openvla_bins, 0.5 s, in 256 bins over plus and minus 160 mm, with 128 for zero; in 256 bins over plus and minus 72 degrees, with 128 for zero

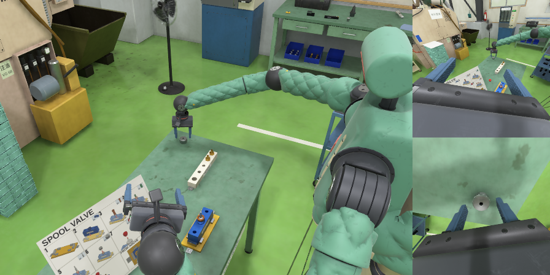R -129 -10 1875, -1 80 60, -100 1 -2, 65. L -128 133 820, -20 -43 88, 95 13 28, 110. Base. Camera 1169, 1 -80 -60

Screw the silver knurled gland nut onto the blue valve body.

128 144 140 128 128 128 151 128 128 128 128 128 128 255 128 128 128
